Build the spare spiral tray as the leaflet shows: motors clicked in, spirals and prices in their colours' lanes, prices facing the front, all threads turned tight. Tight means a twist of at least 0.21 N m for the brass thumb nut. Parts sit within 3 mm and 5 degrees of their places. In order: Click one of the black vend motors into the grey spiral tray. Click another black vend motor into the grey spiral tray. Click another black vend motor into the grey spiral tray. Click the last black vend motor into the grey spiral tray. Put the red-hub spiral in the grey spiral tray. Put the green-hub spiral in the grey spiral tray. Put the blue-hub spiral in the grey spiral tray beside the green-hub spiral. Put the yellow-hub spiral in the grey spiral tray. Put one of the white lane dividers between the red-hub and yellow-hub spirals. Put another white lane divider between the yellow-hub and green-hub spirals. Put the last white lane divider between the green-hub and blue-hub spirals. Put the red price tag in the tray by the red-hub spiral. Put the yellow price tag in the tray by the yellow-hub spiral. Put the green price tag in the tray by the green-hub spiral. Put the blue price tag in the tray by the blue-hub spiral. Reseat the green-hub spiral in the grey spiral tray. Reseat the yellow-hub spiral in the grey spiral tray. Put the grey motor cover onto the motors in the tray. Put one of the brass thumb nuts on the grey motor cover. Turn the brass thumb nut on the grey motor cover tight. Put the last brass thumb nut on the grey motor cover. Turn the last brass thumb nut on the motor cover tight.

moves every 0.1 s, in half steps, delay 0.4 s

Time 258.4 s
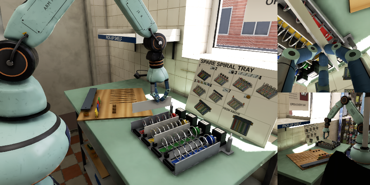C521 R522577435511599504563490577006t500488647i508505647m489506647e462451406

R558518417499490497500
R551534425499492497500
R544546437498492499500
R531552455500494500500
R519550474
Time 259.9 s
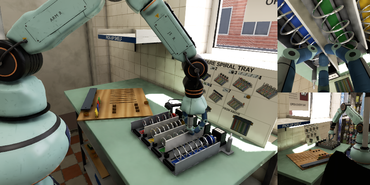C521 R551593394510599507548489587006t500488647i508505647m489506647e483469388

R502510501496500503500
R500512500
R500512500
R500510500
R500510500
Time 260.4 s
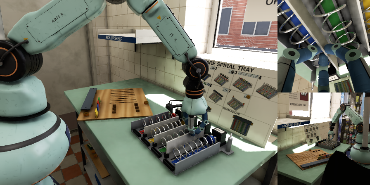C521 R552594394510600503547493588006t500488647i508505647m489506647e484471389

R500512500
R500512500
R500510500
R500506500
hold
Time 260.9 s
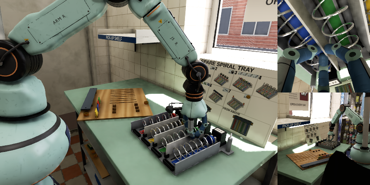C521 R552598394509600502547494588006t500488647i508505647m489506647e485473390

hold
Rt500491500i505503500m497501500
Rt500493498i506503500m496502500
Rt500493498m495503500
Rt500496499i504503500m497503500
Rt500500501i500501500m500501500
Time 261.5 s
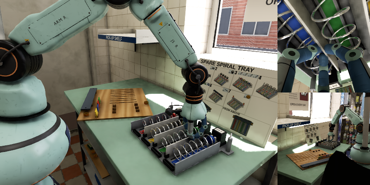C521 R552599394509600502547494588006t500488647i508505647m489506647e486474390

Rt500502502i499499500m502499500
Ri498499500
hold
Rt500501500
hold
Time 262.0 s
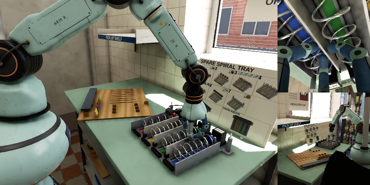C521 R552599394509600502547494588019t500480645i514508647m485508647e486474390

hold
R500492500m500501500
R500482500
R498478499
R498482499m499500500
R498490499
hold
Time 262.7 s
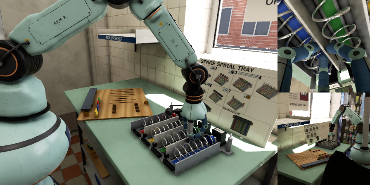C521 R552599394509600502547494588014t500483647i512507647m487507647e486474390

hold
hold
hold
hold
hold
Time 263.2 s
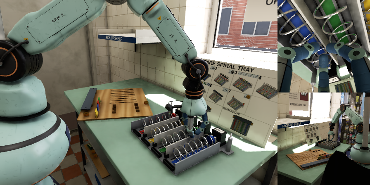C521 R551595394509600502547494588015t500483647i512507647m487508647e484471390

hold
R496488505499502502500t500497500i505503500m496502500
R488476512499506502500
R471476524502514501500
R454482536502522501500
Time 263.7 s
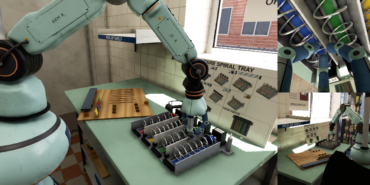C521 R551595394509600502547494588015t500483647i512507647m486508647e484471390

R443492546502528501500
R437498554503532504500
R427502560503538504500
R420502566503542504500
R413502571505544504500
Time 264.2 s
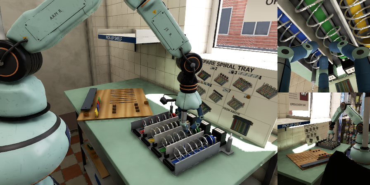C521 R545591398508600502556494583023t500480647i517510646m483510647e480466392

R412500573505544504500
R415502570503544504500
R413502571503546504500
R413502571503546504500
R413502571505544504500
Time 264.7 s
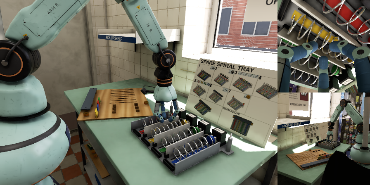C521 R525591415507600501582494557024t500480647i517510647m483510647e471458402

R413502571505544504500
R414502572503546504500
R413502571503546504500
R413502571503546504500
R414502569503544504500
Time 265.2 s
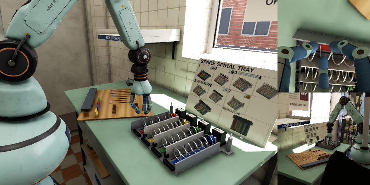C521 R501591434505600501598495520024t500480647i517510647m483510647e460453412

R413502571503544504500
R413502571502546505500
R413502571502546505500
R415502570501544503500
R416502569501544503500
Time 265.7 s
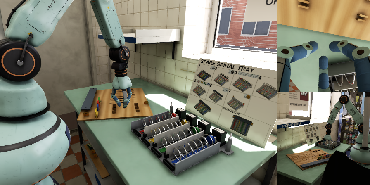C521 R477591453503600501597497478024t500480647i517510647m483510647e449451424

R423502563503540504500
R431502556503536504500
R442508548501532503500
R451516538501526503500
R470522526501516503500
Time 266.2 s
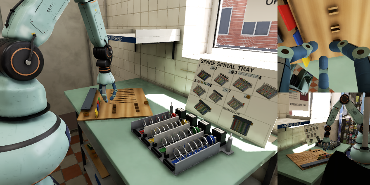C521 R453592471502600500580499440024t500480647i517510647m483510647e437452435

R485524513499508502500
R495516506
hold
hold
hold
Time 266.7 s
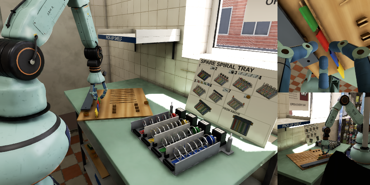C521 R439595483500600500562500422024t500480647i517510647m483510647e430455443

R501502498
R499508497
R499512497
R498512499
R500510500
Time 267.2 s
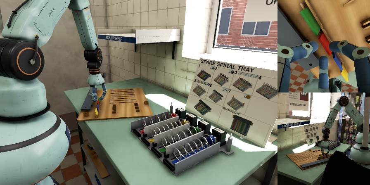C521 R438597484500600500561500421024t500480647i517510647m483510647e430457445

R500510500
R501512498
R500512500
R500512500
R500508500
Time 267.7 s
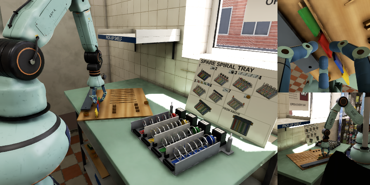C521 R438600483500600500561500421024t500480647i517510647m483510647e431459446

hold
hold
Rt500506500i496497500m505498500
hold
Rt500506500i496497500m505498500
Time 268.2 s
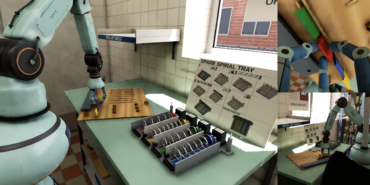C521 R438603483500600500561500421024t500480647i517510647m483510647e431461448

Rt500506500i495498500m505497500
Rt500505500i495498500m505497500
Rt500501499i499500499m501499499
Rt500505497i494496496m506497496
Rt500508495i489493493m510495493
R500498500t500510495i486492492m512493493
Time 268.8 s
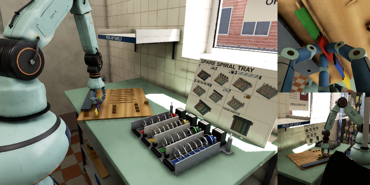C521 R438603483500600500561500421010t500488647i512507647m488507647e431461448

R500484500m510496495
R500468500i486491492m508498497
R506452501
R516442503
R531438504m508499496
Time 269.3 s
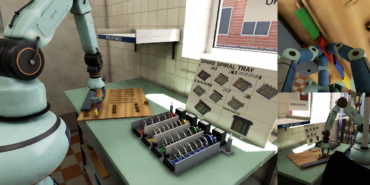C521 R438602483500600500561500421002t500492645i510506646m493503644e431460448

R545436504
R555446495500498500500
R561462485501496498500i487490491m508500496
R567484470501492498500
R571506454502488496500
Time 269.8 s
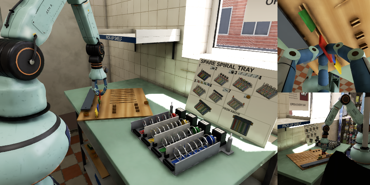C521 R443588484500600500561500421002t500492645i510506646m493503644e430453439

R573518440500486496500i487490491m508501497
R570518432500486496500
R562518430502486496500
R553516435502488496500
R541516447500490496500
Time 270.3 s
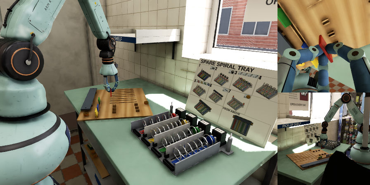C521 R461582476501600502567501425002t500492645i510506646m493503644e436449431

R531518457499492497500
R518522476499496497500i488489491m508502498
R508524488
R499516497
R500504500i487493492m509495494
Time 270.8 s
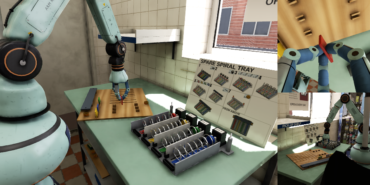C521 R475587460503600503575500433002t500492645i510506646m493503644e445449424

R500500500500498500500
hold
R500500500500500500500
B498500500
B489500500
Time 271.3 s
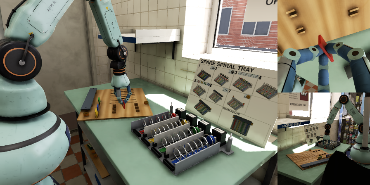C521 R477591457504600503576499435002t500492645i511506646m494502644e448451425

B474499499
B459498499
B451497498
B452498498
B462498499
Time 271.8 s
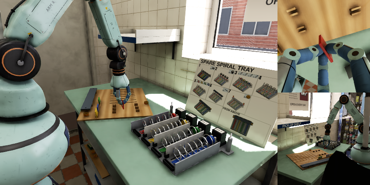C521 R475591456504600503576499435002t500492645i510506646m494502644e447451424

B477499500
hold
hold
Ri488492492m509497495
hold
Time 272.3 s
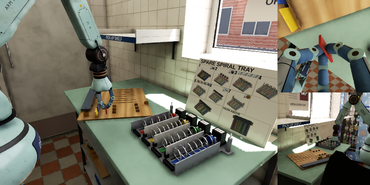C521 R456590441505600503575499434002t500492645i510506646m494502644e429451410

hold
hold
hold
hold
R506488496
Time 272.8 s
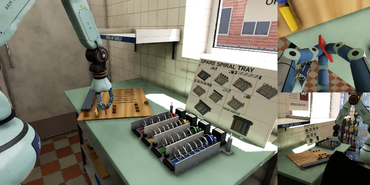C521 R456591442504600503575499434002t500492645i511506646m494502644e428451409

R514476489500498500500
R531476477501494498500
R550484466501492498500
R562492459499492497500
R569498453499490497500
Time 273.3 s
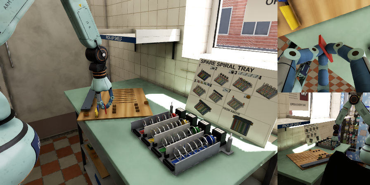C521 R457589441504600503576499435002t500492645i511506646m494502644e427450409

R579504447500488496500
R586508441500486496500
R587514439500486496500
R580522445500488496500
R565534458500490496500
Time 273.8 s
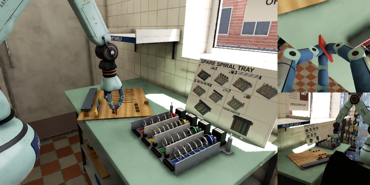C521 R472586431506600504581498441002t500492645i511506646m494502644e431449401

R546542469499494497500
R524540483
R510532494499498497500
R504518497
hold
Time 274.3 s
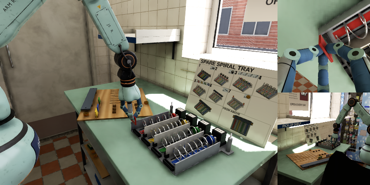C521 R493593417508600505587496450002t500492645i511506646m494502644e444456395

hold
hold
hold
R500504500
R498510499499498502500t500508496m509498495
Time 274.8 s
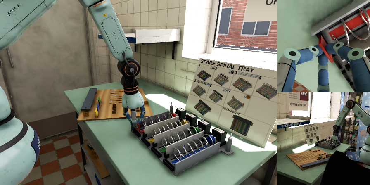C521 R495598415509599505587495451002t500492645i511506646m494502644e449461395

R499512497
R499512497
R499512497
R500512500
R500510500
R500510500
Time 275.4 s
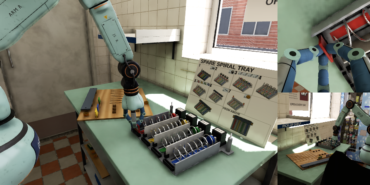C521 R495600415508600505588495452002t500492645i511506646m494503644e450462395

R500512500
R500510500
hold
hold
Rt500496499i503502500m497502500
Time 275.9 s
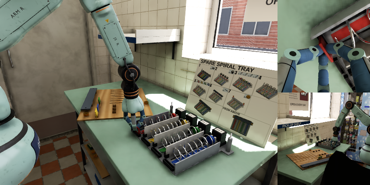C521 R495603415508600505588495452002t500492645i511506646m494503644e452464396

R500502500
Ri503502500
Rt500495500i503502500m497502500
Rt500495501i501501500m497502500
Rt500495502m496503501
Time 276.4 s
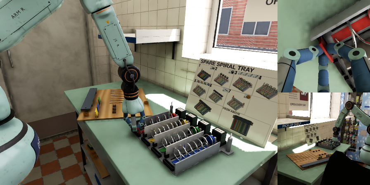C521 R495604415508600505588495452002t500492645i511506646m494503644e452465396

Ri499499501m495503502
Rt500497502m494504503
Rt500498501
hold
hold
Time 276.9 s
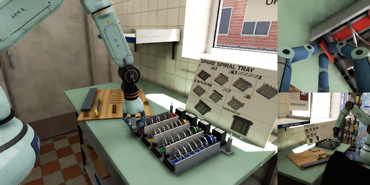C521 R495604415508600505588495452015t500484645i515509646m489506644e452465396

R500492500
R500482500
R500480500
R500482500499500502500
hold
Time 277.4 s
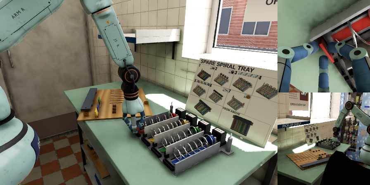C521 R495604415508600505588495452019t500481647i514508647m484509647e452465396

hold
hold
R499486502498494499500t500499500i504502500
R496474505498488499500
R487474509498476499500
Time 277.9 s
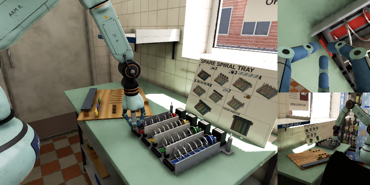C521 R495600415507600504588495452019t500481647i514508647m483509647e450462395

R481482516498464499500t500499500
R477490520496452500500
R473496520494444499500
R472498522495440497500
R470498526496438500500
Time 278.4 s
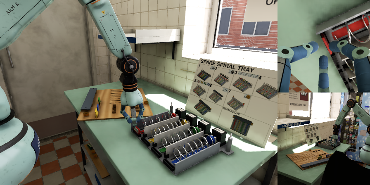C521 R493595416508600504593494464023t500481647i517509647m483509647e447459395

R468500525496436500500
R468500525496434500500
R468498525496434500500
R467498527496436500500
R467498527496436500500
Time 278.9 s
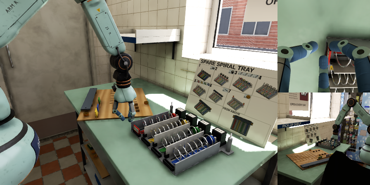C521 R485594422507600503598493518023t500480647i518510647m483509647e443457398

R467498527496434500500
R468498525496434498500
R469498523496436498500
R468498525496436500500
R467498527497434501500
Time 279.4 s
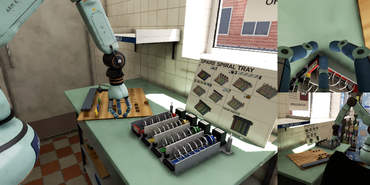C521 R477594429505600503569494572023t500480647i518510647m483509647e439456403

R467498527497434501500
R468498525497434501500
R468498525497434501500
R468498525497436501500
R468498525497434501500
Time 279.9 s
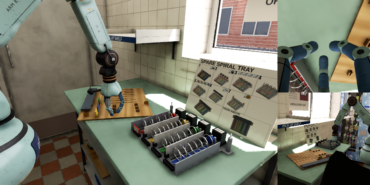C521 R469594435504600502521497598023t500480647i518510647m483509647e435454406

R468498525497434501500
R467500527498434499500
R468500525498436499500
R468498525497436501500
R470498526497436501500
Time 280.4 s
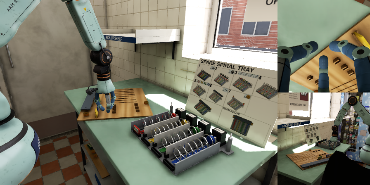C521 R459593442502600502454499589023t500480647i518510647m483509647e431454410

R470498526499436502500
R468498525499436502500
R469498523499440502500
R473500520499444502500
R478506518500450500500
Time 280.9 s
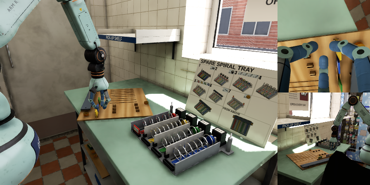C521 R451593449502600501415501552023t500480647i518510647m483509647e426453414

R481514516500460500500
R486522511500474500500
R493524505500486500500
R497516501
hold
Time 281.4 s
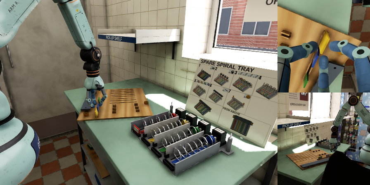C521 R443593455500600500400500496023t500480647i518510647m483509647e422454418

R500500500
hold
hold
hold
R500502500
R499506502
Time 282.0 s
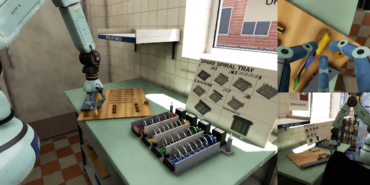C521 R442597456500600500401500487023t500480647i518510647m483509647e423457421

R498510504499502502500
R498512504
R499512502500502500500
R497510501
R497510501
R498512499
R500512500
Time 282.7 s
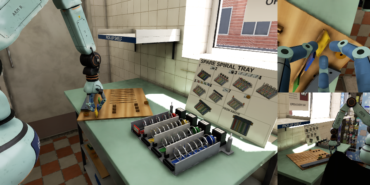C521 R441599456499600500401499488023t500480647i518510647m483509647e424458422

R500510500
R500506500
hold
hold
Rt500501500i498499500m501500500
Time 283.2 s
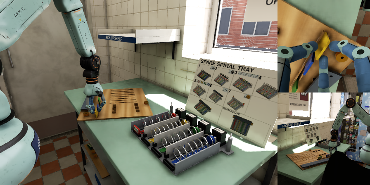C521 R441602457499600500401499488023t500480647i518510647m483509647e424460424

Rt500505500i495498500m505498500
hold
Rt500505500i495497500m505497500
Rt500505500i495497500m505497500
Rt500505500i495497500m504497500
Rt500501500i498499499m501499499
Rt500504497i494497496m505497496
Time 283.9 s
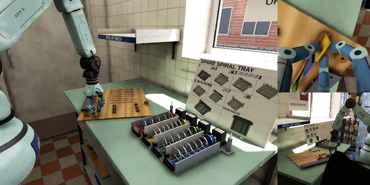C521 R441603456500600500401500488015t500484647i514508647m487508647e425461425

Rt500508495i490494493m510494493
Rt500510494i488493492m512492492
Ri491493494m509493494
R500490500t500510495
R500476500i493494495
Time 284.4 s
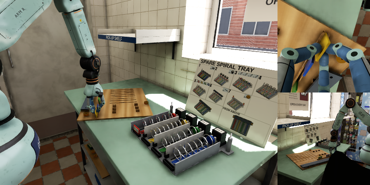C521 R441603456500600500401500488006t500487646i508506646m492506645e425461424

R504462497500508500500m508493495
R509456491500522500500
R515464487500536500500
R517482484500548500500
R520496481500556500500
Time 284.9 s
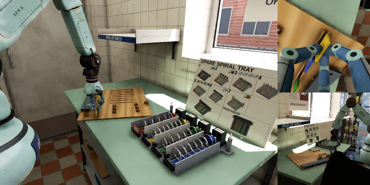C521 R441599457500600500401500489002t500488646i506505644m494505644e424459423

R526498479500564500500
R526498477501566498500i494493495m507493495
R525498476501568498500
R525498476500568500500
R527498475500568500500
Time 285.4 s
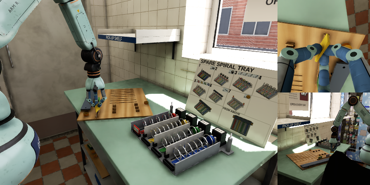C521 R445593453500600500403500524002t500488646i506504644m494504644e423454417

R527498475503568499500
R525500476503568499500
R525500476500566500500i494493496m506493495
R525498476500568500500
R526498477503568499500
